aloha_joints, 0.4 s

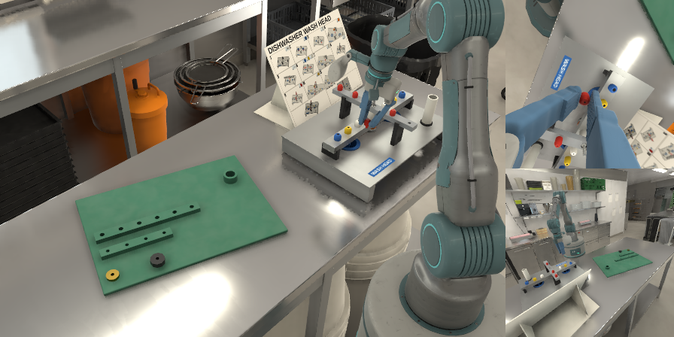R joints 19 27 100 7 50 36, 566 -158 205, 8 7 -99, 85 51 11, 16. Torso joints 278. Base. Camera -402 640 1041, 69 -32 -64, -42 -91 1
[0.329, 0.466, 1.753, 0.121, 0.866, 0.625, 0.18, 0.278, 0.000, 0.000, 0.000]

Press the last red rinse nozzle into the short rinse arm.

[0.489, 0.555, 1.600, 0.113, 0.945, 0.449, 0.00, 0.278, 0.000, 0.000, 0.000]
